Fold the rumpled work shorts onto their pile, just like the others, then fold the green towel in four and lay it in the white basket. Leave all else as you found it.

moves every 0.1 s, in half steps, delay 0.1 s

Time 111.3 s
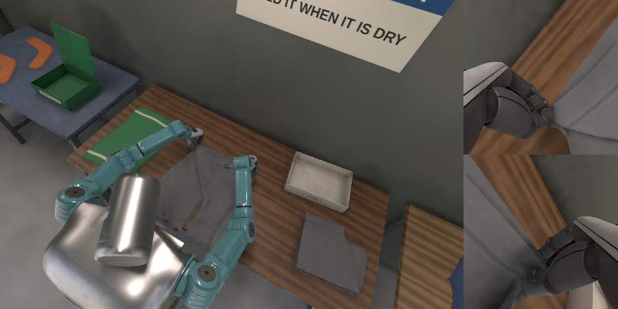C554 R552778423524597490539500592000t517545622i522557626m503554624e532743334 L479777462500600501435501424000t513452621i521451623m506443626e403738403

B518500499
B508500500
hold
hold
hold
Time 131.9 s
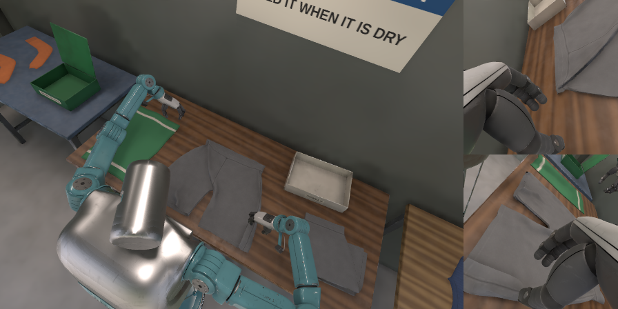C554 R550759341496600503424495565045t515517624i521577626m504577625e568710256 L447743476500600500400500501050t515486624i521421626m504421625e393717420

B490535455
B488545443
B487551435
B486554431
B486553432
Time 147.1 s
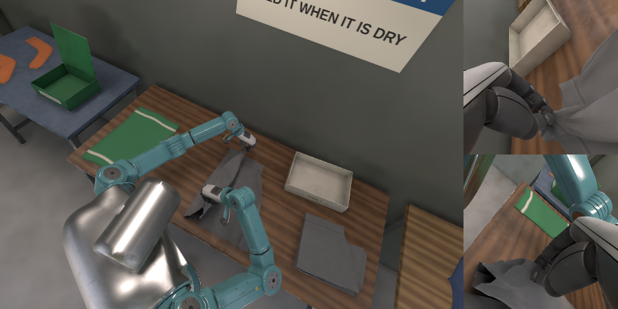C554 R500738358489599509422486561000t514545621i517558624m504558624e548734289 L545763444501599510401499515000t517455622i521444625m503448624e456725415

B512474499
B507486499
Lt503468481i497526486
Lm501509495
Lt503467481
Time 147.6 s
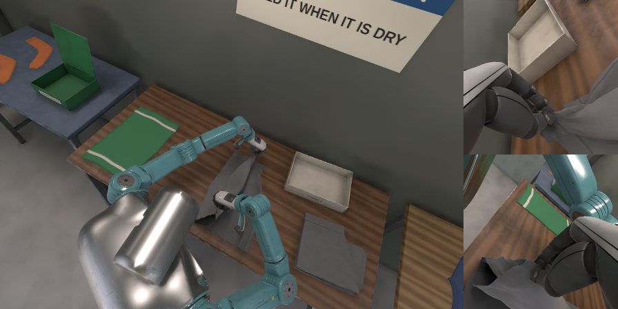C554 R509738353489599509422486562000t514545621i517558624m504558624e560734283 L555763439501599510401499515000t517456623i522446626m503450623e468725408

hold
Li497526486
hold
hold
Lt504466480i497528486m503508496
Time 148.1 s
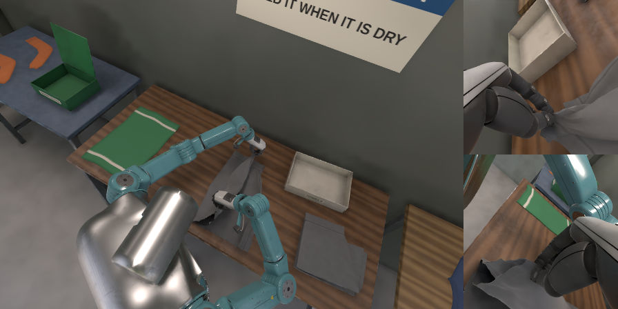C554 R509738353489599509422486562000t514545621i517558624m504558624e559734283 L554763439501599510401500515000t517455623i522445626m502452623e468725409

hold
hold
L500500500
hold
Lt502465479
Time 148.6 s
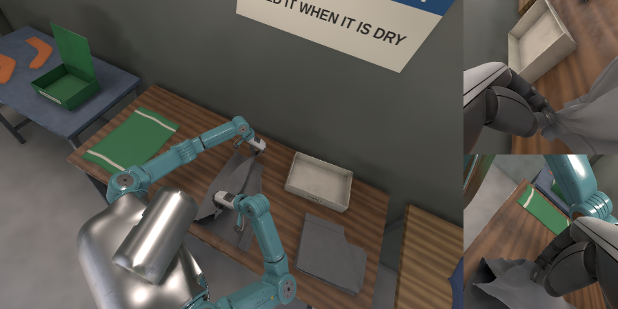C554 R509738353489599509422486561000t514545621i517558624m504558624e560734283 L554763439501599510401500515000t519456623i522446626m507451624e468725408

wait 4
R521514487506500507500 L506508496502498501500
R542530477511498515500 L511516494504496502500
R554538471516498520500 L515522489504494502500
R554538471516498520500 L515520489504494502500
R551538472514496519500 L514522493504494502500
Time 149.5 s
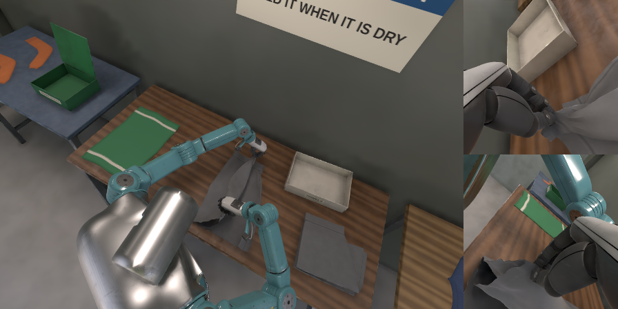C554 R516743350480597515424475559000t514545621i517558624m504558624e560741272 L556766438500599512401499512000t519456623i522446626m507451624e469726407

R551536472514496519500i503478490 L514522493504496502500m498510494
R554538471514498519500 L515522491506496502500
R551538472514498517500 L515520491506494502500
R542540477510498513500m501490495 L512518492504494500500
R534544482507500509500 L511518494504496502500i497528485
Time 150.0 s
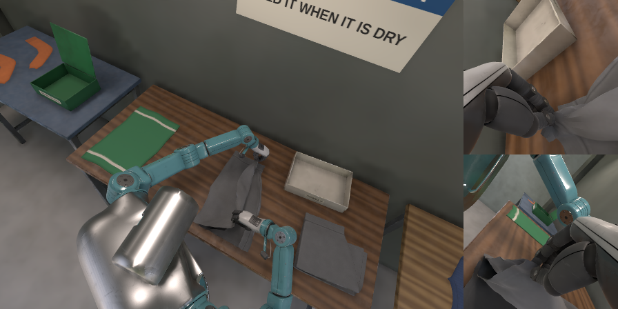C554 R530754342462588528429453552000t515547621i521558624m504556624e555751254 L560772436497599516400496507000t518456623i522446626m506451624e473728404

R529546484506500507500 L509520495504496502500
R529546484506500507500 L509518495504496502500
R529544484506500507500 L509518493504496502500
R528546486504500506500 L510516496504496502500
R528546486503500508500 L509518495506496502500
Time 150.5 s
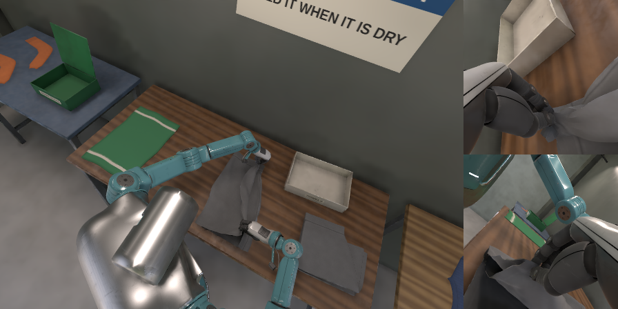C554 R537765338456584533432445549000t515547621i521558624m505556624e551755250 L563777435495598519400495503000t518456623i521445626m506451624e476728401

R528544486504500506500 L509518495506496502500
R523542488503500503500 L507518494
R517540490 L505516498502498501500
R514540493500500500500 L505518498
R513540495 L503518497502498501500
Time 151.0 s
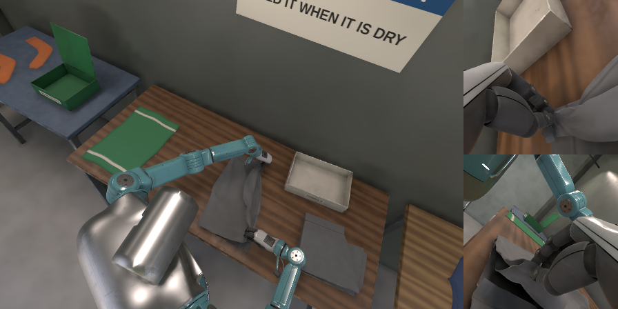C554 R543775335453581535435441548000t515547621i521558624m505556624e549757249 L564781434493597522400493500000t518456623i521445626m506451623e478728398

R511538494 L503518497
R511536494 L503518499501498498500
R507524494 L503510499501498498500
hold
R500500500
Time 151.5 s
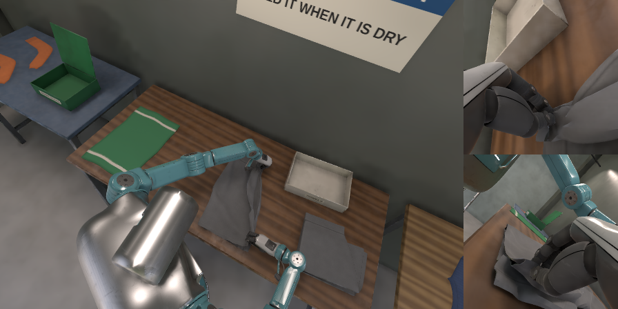C554 R546784334453581535435441548000t515547621i521558624m505556624e548758250 L565785433493597522400493499000t518456623i521445626m506451623e479729396

hold
hold
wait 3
Rt504525486i498479491 Lt502467481i497527486m499509495
Rt502514494i499486495m499495498 Lt500480490i498517492m499503498
Rt500497501i498496499m499500500 Lt498499499i499503498m500494501
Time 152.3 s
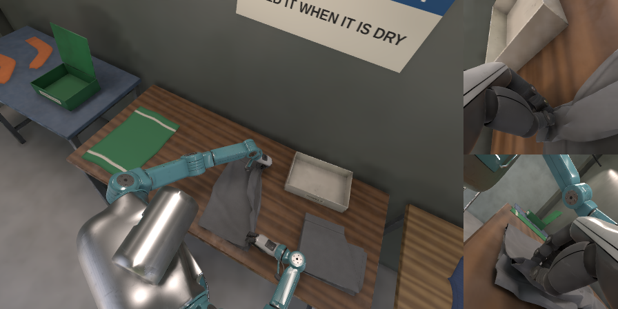C554 R546784334453581535435442548000t516547621i525557624m505556624e548758250 L565785433493597523400493499000t518456623i521445626m503452623e479729396

Rt499488504i497501501m499503502 Lt498509501i500497499m501490502
Rt500486504i498501501 Lt498510501i502497499m501489502
Rt501487503i499502501m500503501 Lt498510501m500492502
Rt500495501i499501500m500501500 Lt499505501m500497501
Rt500499500 Lt500501500m500501500
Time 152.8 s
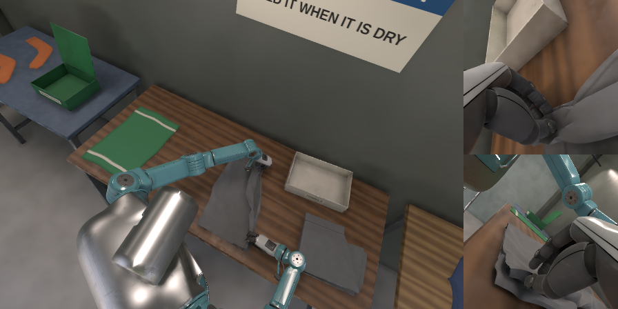C554 R546784334453581535435442548010t515533625i521559625m504559625e548758250 L565785433493597523400494499010t515466624i522441625m504440625e479729396

Rt500498500i500504500m500504500 Lt500503500i499496500m500497500
R500498500 L500498500
R500496500t500497500i500504500m500504500 Lt500504500i500496500m500496500
R500496500t500496500i500505500m500505500 L500496500t500505500i500495500m500495500
R500494500m500503500 L500494500
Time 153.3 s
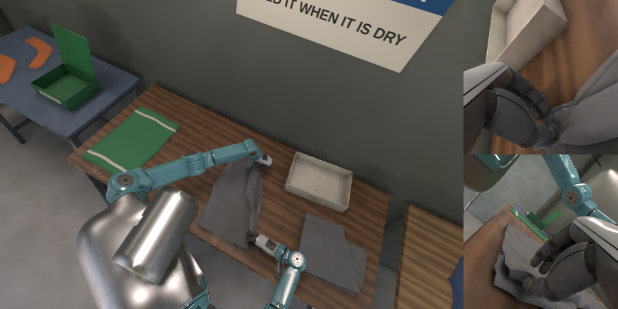C554 R546784334453581535434442548017t515531625i521563625m504563625e548758250 L565785433493597523400493499017t515469624i521437625m504437625e479729396

R500492500t500495500i500505500m500505500 L500492500t500505500i500495500m500495500
R500492500m500503500 L500490500m500497500
R500490500 L500490500
R503484499t500497500i500503500m500503500 L500484500t500504500i500497500m500497500
R511478494497500497500t500493500i500506500m500506500 L498476499t500506500i500494500m500494500
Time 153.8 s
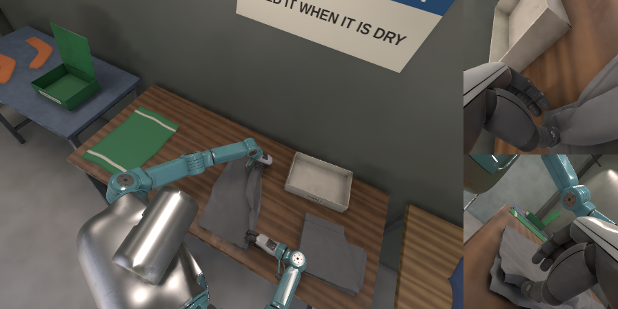C554 R546781334453581535435442548028t515525625i521568625m504569625e549757250 L565782433493597523400493499029t515475624i521431625m504431625e478729397

R520472489496500494500t500494500 L496468498t500506500
R524470489495500491500 L496466498
R524470489494500493500 L499464497
R523470488494500493500 L499464497
R524468495493502491500t500497500i500503500m500503500 L488462502499502502500t500503500i500497500m500497500
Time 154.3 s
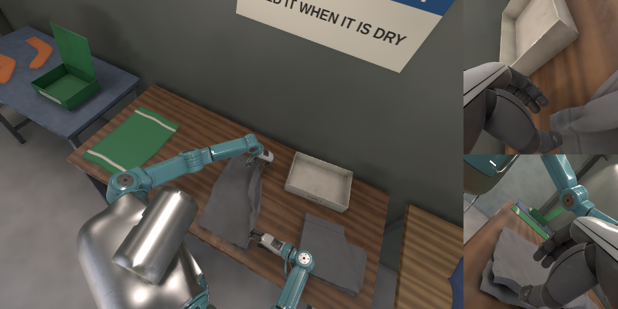C554 R551775331458585531431447550039t515520625i521574625m504574625e552754248 L565774433493597523400494499040t515481624i521426625m504426625e477728400

R530466515488506486500 L468454508496510500500
R538464534485510485500 L451450512493516501500m500498500
R539462541484510482500 L444450515491518501500
R539462541484512482500e531456539 L444448515491518501500
R541462541484512482500 L444448515491518501500
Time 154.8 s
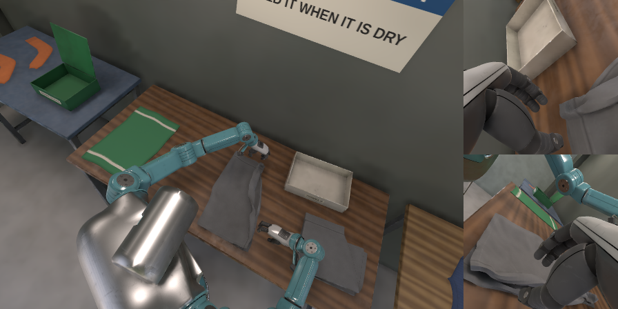C554 R561766337471593523429463560044t515517625i521577625m504577625e558746254 L555762435496598519401494510045t515483624i521423625m504423626e469728407

R539464541484512482500 L444448515491518501500
R539464541484512482500 L444448515491516501500
R539464541484512480500 L444448515492516503500
R539462541484510480500 L445448516492518503500
R533468534487510484500 L453456513493516501500
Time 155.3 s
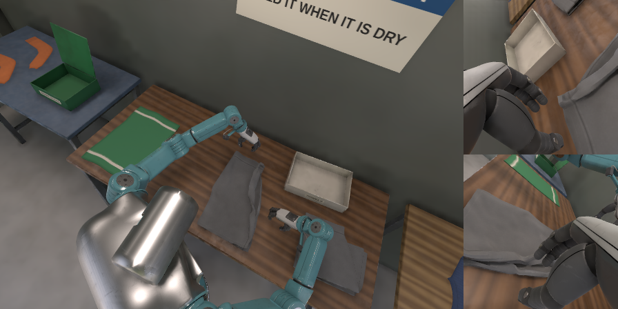C554 R572757347489599511432485571045t515517625i521577625m504577625e564734266 L540748439497599513403494525045t515483624i521423625m504423626e459725414

R519482521 L473474506
L493492501497502501500
hold
R501500498500500500500
L501502498t500498500i500501500m500502500
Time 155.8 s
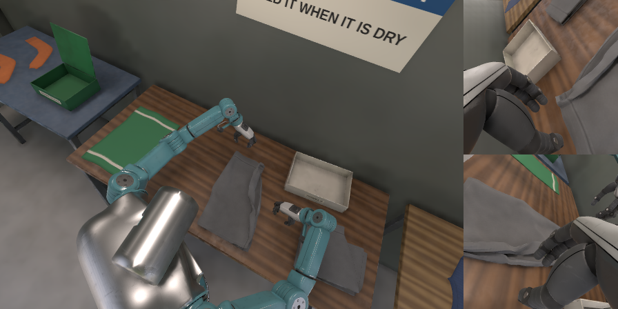C554 R575753350494600507434491574045t515517625i521577625m504577625e566728272 L535743440498599510405495531045t515483624i521423625m504423626e456722417

L506520476498498499500t500497500m500501500e491514501
L514542447496496498500t501486498i500508499m500505499
L518556432494496498500t500497500i500503500m500503500
L521558426494494498500t501491498i500506499m500504499
L520558428494494499500t500504501i500500501m500501500
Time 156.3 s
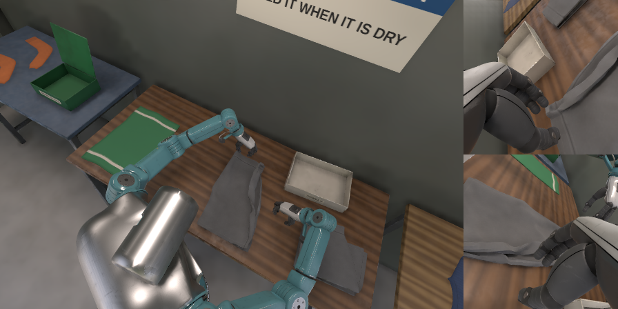C554 R575753350494600507434491574045t515517625i521577625m504577625e566728272 L538752429499600507404496528033t515475624i521428625m504427625e454728415

L520558428494494499500
L520558428494494498500
L519558425494496498500
L518556427494496498500
L520556428494494498500
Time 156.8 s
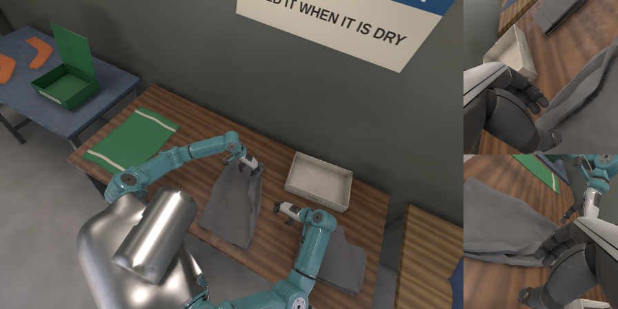C554 R575753350494600507434491574045t515517625i521577625m504577625e566728272 L544767410499600502403499523035t515478624i521428626m504428625e454740410

L517552444
L515544465
L511540479
L512538481
L508532486
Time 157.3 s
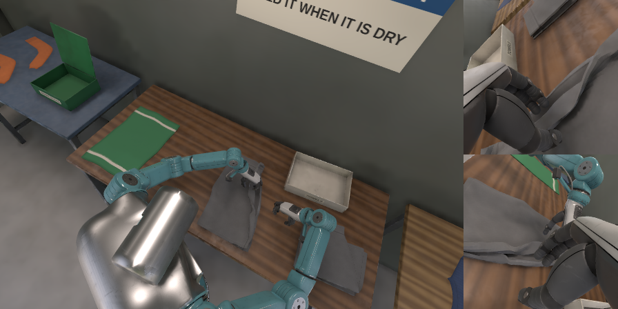C554 R575753350494600507434491574045t515517625i521577625m504577625e566728272 L548779399500600501402500521035t515478624i521428626m504428625e455748403

L505526493
L500522500
L500518500
L500514500
hold
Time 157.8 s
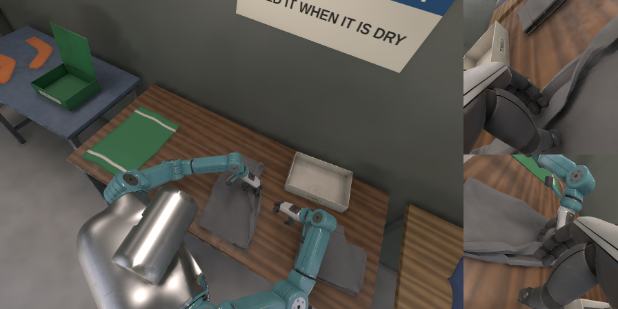C554 R575753350494600507434491574045t515517625i521577625m504577625e566728272 L549785397500600501402500521035t515478624i521428626m504428625e455750401

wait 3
Lt500498500i500502500m500501500
Lt500495499i500504499
Lt500499500i500502500
Lt500499500i500501500m500501500
Lt501490498i500507498m500503499
Lt499500500i500502500m500500501
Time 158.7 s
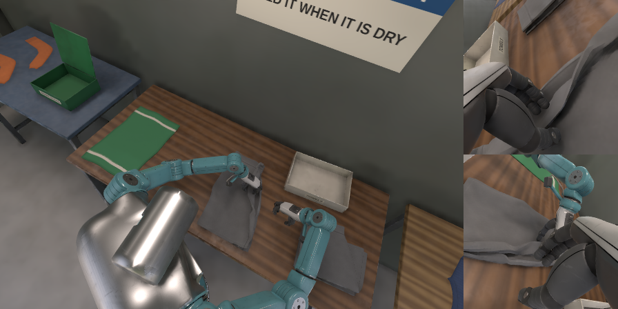C554 R575753350494600507434491574045t515517625i521577625m504577625e566728272 L549786397500600501402500521031t515476624i521431626m504429625e455750401

Lt500497500i500502500m500501500
Lt501487496i499509498m500505499
Lt500499501i500501500m500504500
Li500500501m500504501
Lt500496500i500503500m500502500
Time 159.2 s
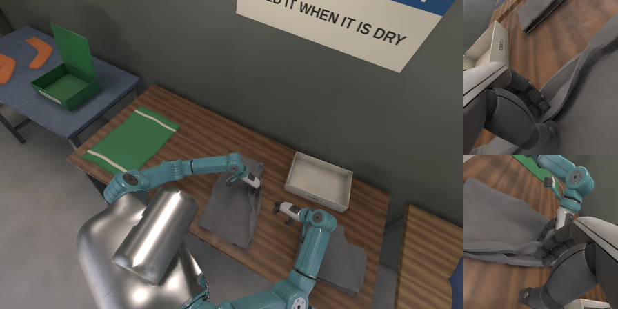C554 R575753350494600507434491574045t515517625i521577625m504577625e566728272 L549786397500600501402500521014t516465622i521439624m504433624e455750401

Lt502480493i499514496m500507498
Lt503474490i499518494m500508497
Lt502482493
Lm500504499
Lt503478489i500517493m500507498
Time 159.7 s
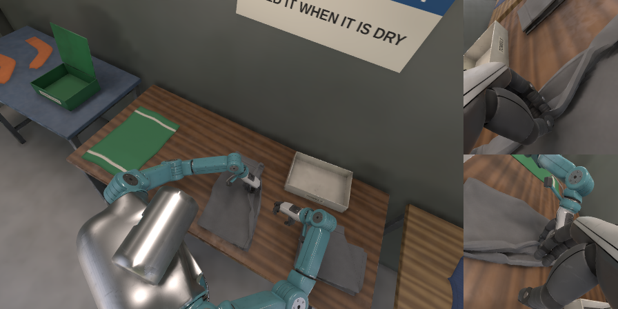C554 R575753350494600507434491574045t515517625i521577625m504577625e566728272 L549786397500600501402500521001t516458621i520444624m504441623e455750401

Lt503475487i500519491m500508497
Lt503473485i499521490m501509496
Lt503472485i499522490
Lt505472485i502523490m501508497
hold
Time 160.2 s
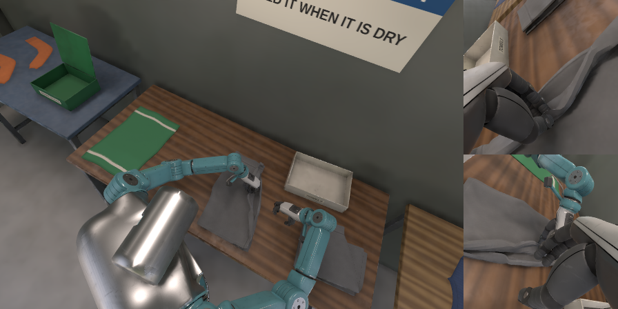C554 R575753350494600507434491574045t515517625i521577625m504577625e566728272 L549786397500600501402500521000t516457621i520443624m505443623e455750401

Lt504471484i499524489m500508497
Li498525488m500509496
Lt503470483
Lt503469483
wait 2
L504490500i497526487m500509496
L507478499
L510472498
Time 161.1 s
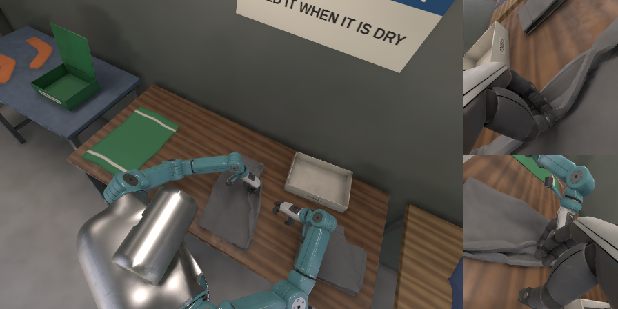C554 R575753350494600507434491574045t515517625i521577625m504577625e566728272 L549785397500600501402500521000t517458622i522444625m504445623e456750401

L510474496499500502500t503468482
L515482496500500504500
L519488495501500507500
L522490494501500507500
L523490492501500507500
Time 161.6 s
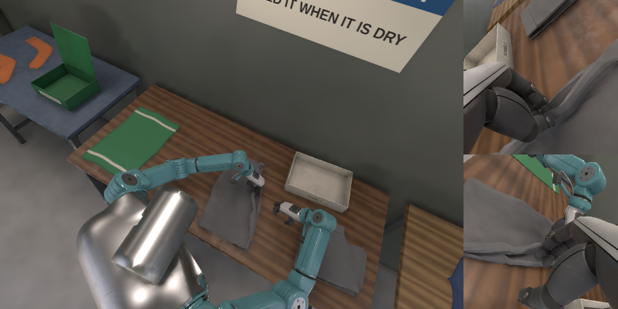C554 R575753350494600507434491574045t515517625i521577625m504577625e566728272 L553780396497600501402497521000t518458622i522444625m504445623e461746401

L522490494501500507500
L522490494503500508500
L522498494503500508500
L522504494501500507500
L522508494501500507500
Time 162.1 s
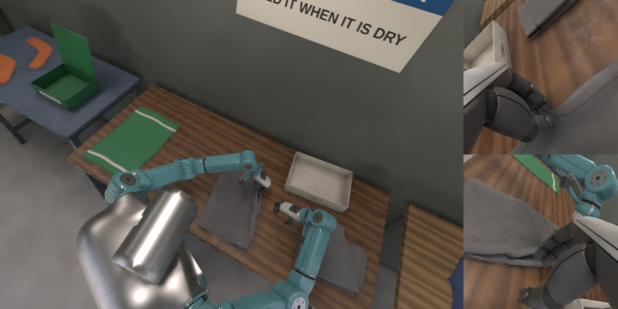C554 R575753350494600507434491574045t515517625i521577625m504577625e566728272 L558778395490599502403489521000t518458622i522444625m504445624e470741398

L522508494503500508500
L522508494503500508500
L520508493502500505500
L518514494502500505500
L515518496502500505500
